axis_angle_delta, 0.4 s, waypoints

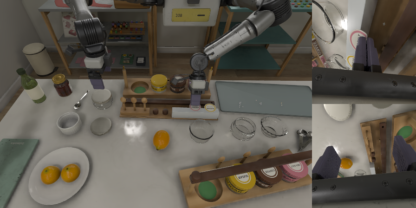R 599 -389 213, 0 0 -100, -100 5 0, 94. L 588 -17 63, 50 -2 -86, -86 2 -50, 0. Base. Camera 1133 -179 646, -68 -1 -74, -1 100 -1

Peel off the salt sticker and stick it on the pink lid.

right position: 0.0 0.0 0.0
left position: 0.0 0.0 1.0; gripper: 0.0
base: 0.0 0.0 0.0
